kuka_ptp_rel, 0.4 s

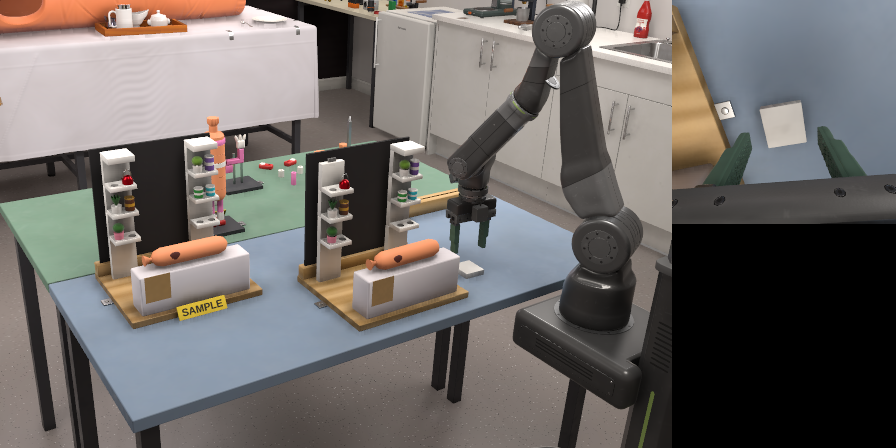R joints -23 27 115 -1 39 32, 388 68 830, -2 -1 -100, -14 -99 2, 68. Torso joints 383. Base. Camera -827 1280 1607, 76 -52 -40, -55 -83 3

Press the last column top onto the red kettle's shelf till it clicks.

PTP_REL {A1 -0.38, A2 3.55, A3 2.36, A4 -0.04, A5 -6.84, A6 -3.33}
